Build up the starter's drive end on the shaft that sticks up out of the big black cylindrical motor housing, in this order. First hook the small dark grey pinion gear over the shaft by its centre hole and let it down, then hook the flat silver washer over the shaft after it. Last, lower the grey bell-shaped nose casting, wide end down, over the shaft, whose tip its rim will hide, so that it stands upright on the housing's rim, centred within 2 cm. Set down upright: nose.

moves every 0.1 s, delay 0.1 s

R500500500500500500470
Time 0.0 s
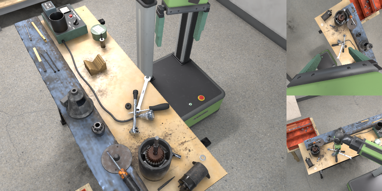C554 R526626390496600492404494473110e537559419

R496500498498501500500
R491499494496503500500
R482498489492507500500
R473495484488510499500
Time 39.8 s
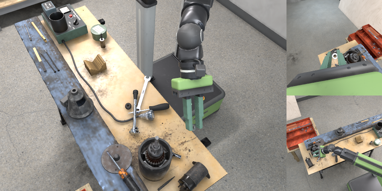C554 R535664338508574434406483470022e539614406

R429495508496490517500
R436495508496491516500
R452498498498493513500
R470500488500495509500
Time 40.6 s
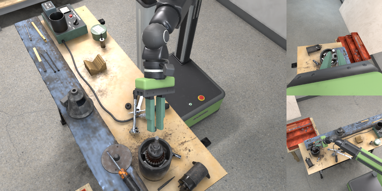C554 R509663336500573432419460458022e518614405

hold
hold
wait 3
R501501499
R502501497
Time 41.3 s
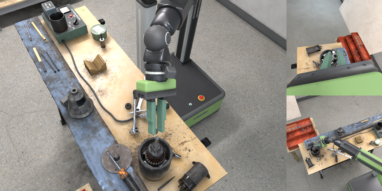C554 R509663334500573432419460458022e519614403

R504501495
R504501494
R505501494500500500500
R504502494501500500500
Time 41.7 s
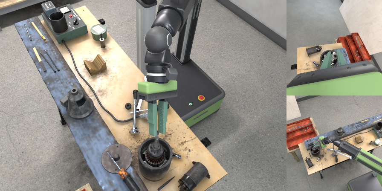C554 R510664333500573432419460457022e520614402

R505502494
R504502493502500500500
R504502494
R503503495502500500500
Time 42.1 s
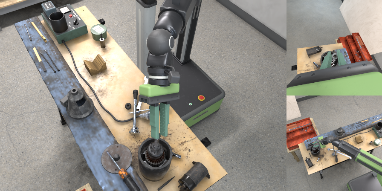C554 R511664331500574433419461457022e521614399

hold
R500502498
R499501499501500500500
R498501499
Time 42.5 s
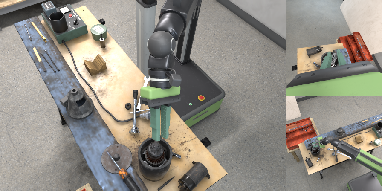C554 R512665330500575434419462456022e521614397

R498501499
R498500499
R498500499500505495500
R497500499500511491500
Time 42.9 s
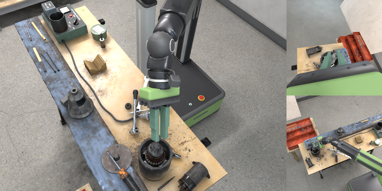C554 R511665330500576435418462456022e521614397

R497500499501516486500
R497500499501518485500
R498500499501519484500
R498500499501519484500
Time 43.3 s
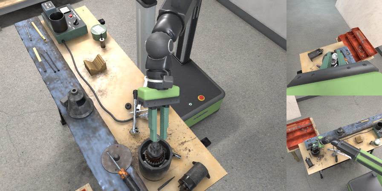C554 R510665330500576435408474470022e520614396

R498500499501519483500
R498501500501519484500
R499502500501517486500
R499502500501514488500
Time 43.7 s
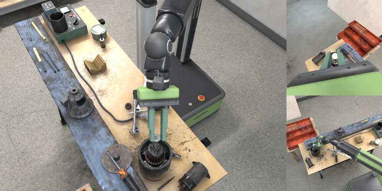C554 R510665329500576435401491489022e519614396

R500502500501510492500
hold
hold
hold
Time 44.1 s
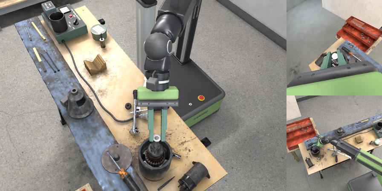C554 R510666329500577436400500500022e519614395

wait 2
R500502500
R500508500e499509500
R500517500e499517500
R500526500e499524499
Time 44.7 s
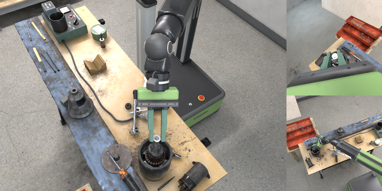C554 R510667329500577436400500500022e519615395

R500530500e499529499
R500529500e500529500
R500521500e500521500
hold
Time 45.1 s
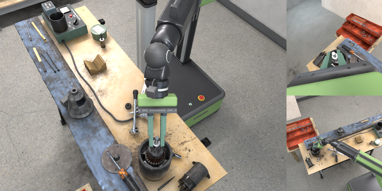C554 R510675329500577436400500500022e519623395

hold
hold
hold
R500500500500500500516
hold
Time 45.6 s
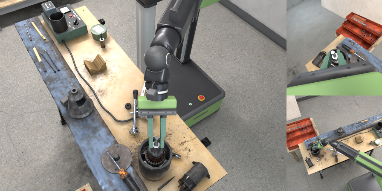C554 R510677329500577436400500500022e519626395

hold
hold
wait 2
R500498509498500500500
R498495520497500500500
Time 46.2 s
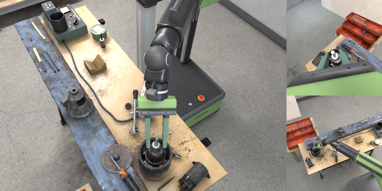C554 R509677330500577436400500500038e519626395

R490493535495500500500
R478492544495501499500
R461493545496502499500
R447496542497503499514
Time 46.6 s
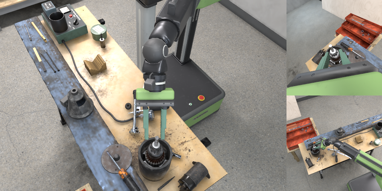C554 R507676338500574433400500500038e518626405

R437497539498504500500
R433498538499504500500
R433499539499504500500
R434498541499504500500
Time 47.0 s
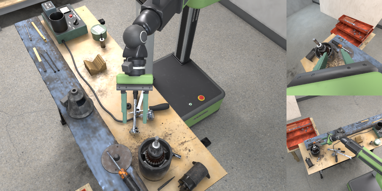C554 R490674351498572431400501503052e505626418

R435498543499504500500
R436497545498504500500
R437497547498504500500
R438497548498504501500
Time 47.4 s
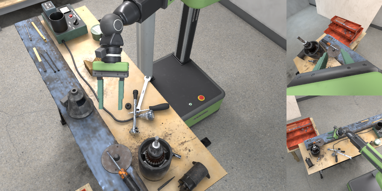C554 R470674364496571430400501507052e489626429

R440496550498504501500
R442496551497504501500
R445495552497504501500
R449495550497504501500
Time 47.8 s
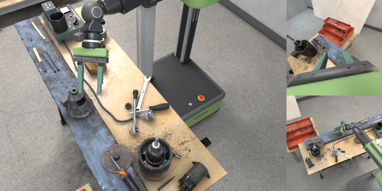C554 R452672379493570429401501511052e476626443

R458496544
R467497535498503501500
R479498523
hold
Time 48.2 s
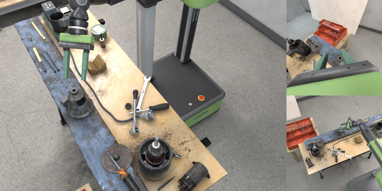C554 R438671393490567427401501514052e466626456

hold
hold
hold
hold
R500505500e500506500
